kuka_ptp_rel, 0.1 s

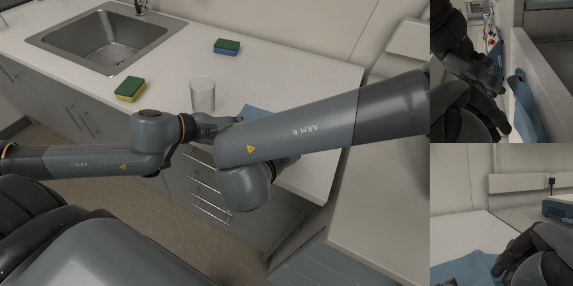R joints 112 18 -103 110 -132 92 -2, 474 93 61, 58 36 -73, 70 -68 22, 15, tips 17 31 124, 25 63 125, 6 62 125, -13 40 66. L joints -22 77 -17 138 -9 -8 4, 471 189 59, 84 -1 -54, -11 98 -18, 15, tips 17 -31 124, 25 -62 125, 6 -62 124, -13 -40 66. Torso joints 652. Camera 116 39 490, 53 31 -79, 50 -87 0

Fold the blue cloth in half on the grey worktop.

R: PTP_REL {A1 0.99, A2 2.04, A3 0.91, A4 0.47, A5 2.44, A6 -1.49, A7 -3.73}
R: GRIP(15.1)
L: PTP_REL {A1 -2.05, A2 4.94, A3 4.34, A4 1.19, A5 4.47, A6 -0.47, A7 3.75}
L: GRIP(14.7)
